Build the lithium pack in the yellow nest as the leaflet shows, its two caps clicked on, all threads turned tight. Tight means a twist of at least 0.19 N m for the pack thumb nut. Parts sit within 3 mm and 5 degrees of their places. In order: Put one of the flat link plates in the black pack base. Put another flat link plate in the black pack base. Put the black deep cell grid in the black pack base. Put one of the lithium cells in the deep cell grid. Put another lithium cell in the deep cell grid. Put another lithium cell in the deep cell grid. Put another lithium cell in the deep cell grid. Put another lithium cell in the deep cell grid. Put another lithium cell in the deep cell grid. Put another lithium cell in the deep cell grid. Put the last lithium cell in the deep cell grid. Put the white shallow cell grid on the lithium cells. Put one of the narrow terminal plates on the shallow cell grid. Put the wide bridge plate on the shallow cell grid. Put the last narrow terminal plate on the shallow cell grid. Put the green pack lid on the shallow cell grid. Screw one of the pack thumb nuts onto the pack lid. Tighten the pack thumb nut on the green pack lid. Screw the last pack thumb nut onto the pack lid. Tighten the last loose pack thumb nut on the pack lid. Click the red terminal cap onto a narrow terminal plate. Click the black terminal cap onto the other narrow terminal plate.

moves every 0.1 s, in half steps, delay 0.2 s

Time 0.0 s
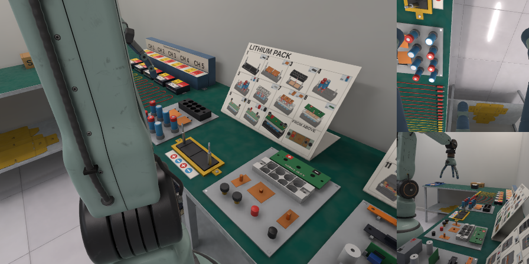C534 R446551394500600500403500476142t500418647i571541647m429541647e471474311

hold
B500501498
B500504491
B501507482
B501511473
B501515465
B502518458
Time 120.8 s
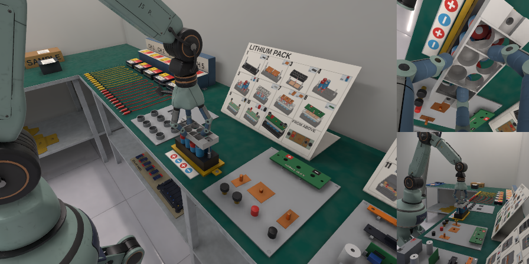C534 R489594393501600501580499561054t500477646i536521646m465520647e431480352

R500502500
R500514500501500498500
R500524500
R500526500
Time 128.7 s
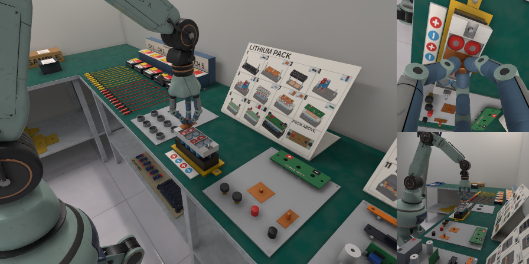C534 R485592404501600500590499544006t500489646i509505646m490506646e431481355

hold
hold
hold
R500508500500502500500
R499518502500504500500
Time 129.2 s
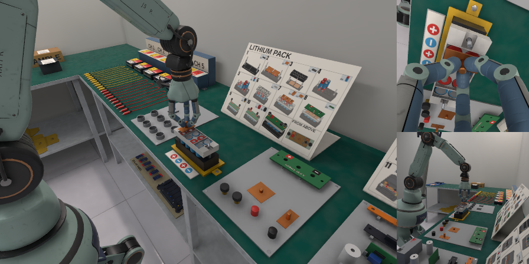C534 R485594404500600500589500545006t500489646i509505646m490506646e432482356

R499518502
R500514500
hold
hold
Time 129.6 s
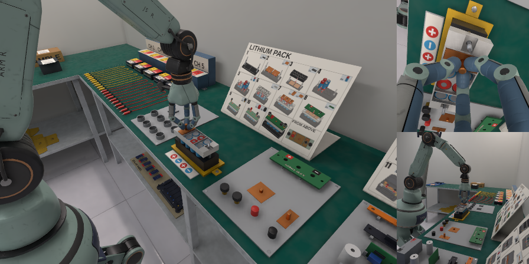C534 R484598404500600500590500543006t500489646i509505646m490506646e434483357

hold
Rt500503499i497498499m503498499
Rt500501500i499500500m501500500
Rt500498500i502501500m498501500
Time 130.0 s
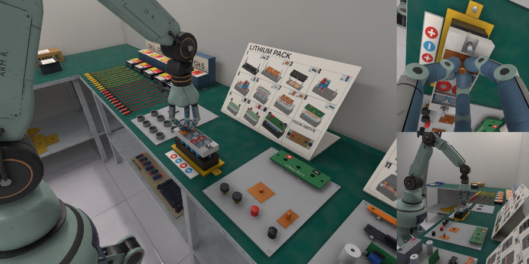C534 R484598404500600500590500543006t500489646i509505647m490506646e434483357

Rt500496500i503502500m496502500
Ri503502499
Ri503502500m498501500
Rt500499500
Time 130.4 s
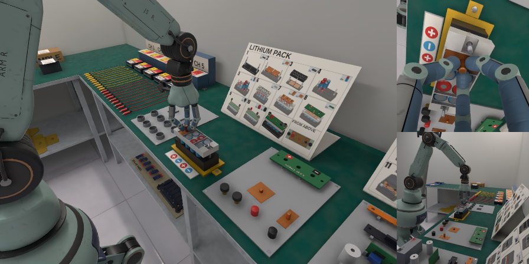C534 R484598404500600500590500543012t500486647i511507647m488507646e434483357

Rt500499500i502501500m499500500
hold
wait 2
R502482497
R508466491
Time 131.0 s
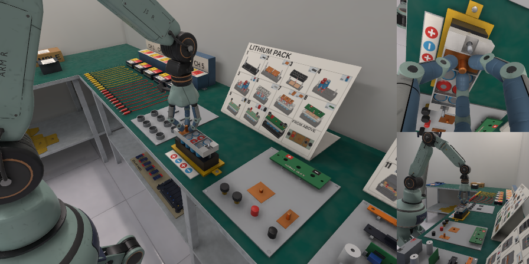C534 R484598404500600500590500543017t500484647i514509647m486508647e434483357

R531468470
R553478449500498500500t500498500i501500500m499501500
R566490436500496500500
R568498432500494500500m499501500
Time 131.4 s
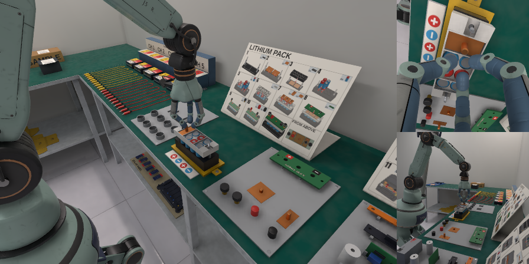C534 R491592398500600501590500544017t500483647i514509647m486508647e433482354

R570500429
R570502429498496499500
R568506432498494499500
R568510432
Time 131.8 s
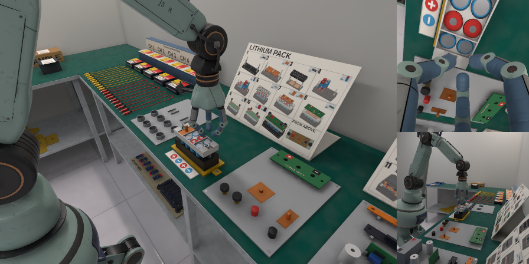C534 R506592383500600501588500547019t500482647i515509647m485509647e439483352

R567520434498496499500
R566528436498494499500
R564532435
R564536435499496497500
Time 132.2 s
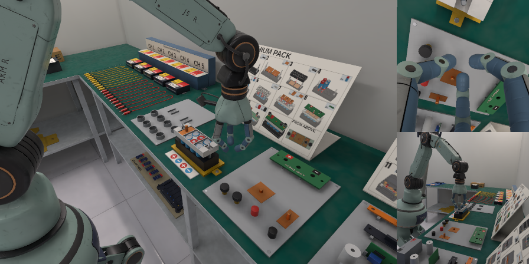C534 R521596368499600500586500551020t500482647i515509647m485509647e449488350

R561542440499494497500
R554544447
R535544465500496500500
R515538484500496500500
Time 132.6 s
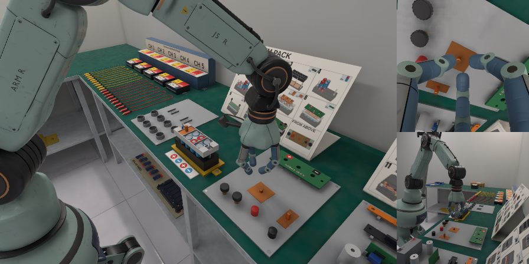C534 R534604355500600500585500553020t500482647i515509647m485509647e461496347

R505522496
hold
hold
hold
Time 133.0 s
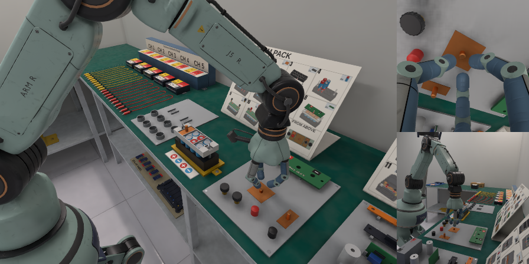C534 R536610353500600500584500555020t500482647i515509647m485509647e464499346

R499512502
R500524500
R500532500500498500500
R500532500t500505500i496498500m504498500
R500522500
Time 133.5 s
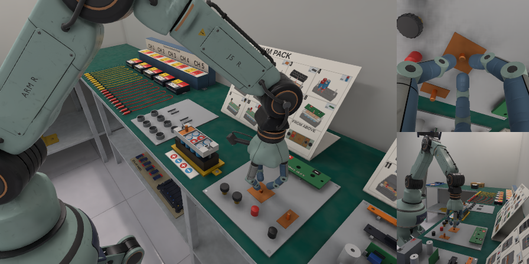C534 R536613353500600500584500555020t500482647i515509647m485509647e466500346

R500512500t500505500i496498500m504498500
Rt500505500i495497500m505497500
Rt500501500
R500502500t500499500m505497500
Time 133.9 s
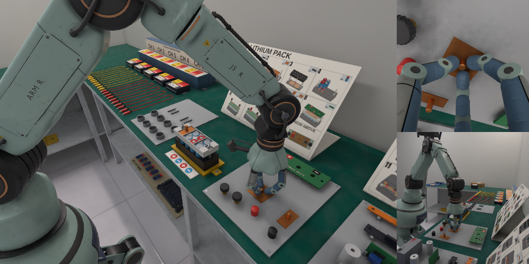C534 R536617353500600500583500556010t500487647i511507647m489507647e467502347

Rt500503498i497498498m502499498
Rt500508497i493497496m506497496
Rt500508497i492496496m506497496
R500498500i493496496m507496496
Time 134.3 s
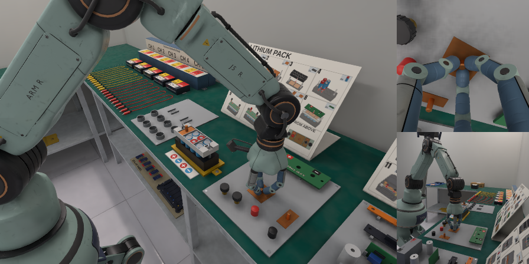C534 R536617353500600500583500556006t500488647i509505647m491505646e467502347

R500480500
R500456500i493495496
R500428500500498500500
R498410503
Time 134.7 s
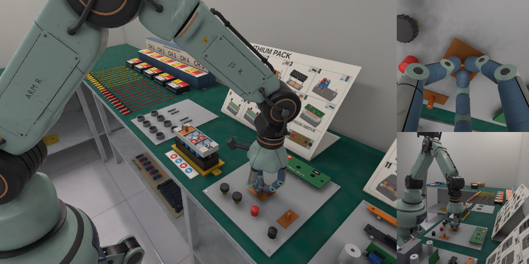C534 R536612353500600500583500556006t500489647i509506647m491505646e465500346

R482408517500498500500
R465418532
R447448551500498500500
R433476566
